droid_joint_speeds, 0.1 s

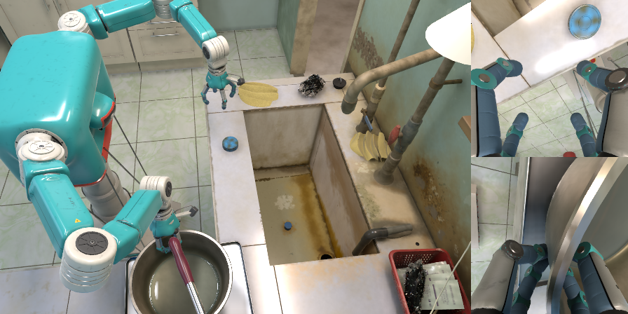R joints 75 82 -98 137 -114 84 17, 306 -391 82, 3 -37 -93, -52 -80 30, 1, tips 0 -7 119, 7 0 120, 0 7 120, -9 0 120. L joints 91 42 -83 87 -84 81 -11, 501 130 167, 1 0 -100, 26 -97 0, 80, tips 0 46 123, 46 0 123, 0 -47 123, -46 0 123. Torso joints 442. Camera 459 -843 1083, 6 60 -79, 99 -11 -1

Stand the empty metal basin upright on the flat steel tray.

[-0.14, -0.13, -0.05, -0.13, -0.17, -0.05, 0.07, 1.00, 0.000, 0.000, 0.000, 0.000, 0.000, 0.000, 0.000, 0.000, 0.000, 0.000, 0.000, 0.000, 0.00, 0.00, 0.00, 0.00, 0.00, 0.00, 0.01, 0.37, 0.000, 0.000, 0.000, 0.000, 0.000, 0.000, 0.000, 0.000, 0.000, 0.000, 0.000, 0.000, 0.001]
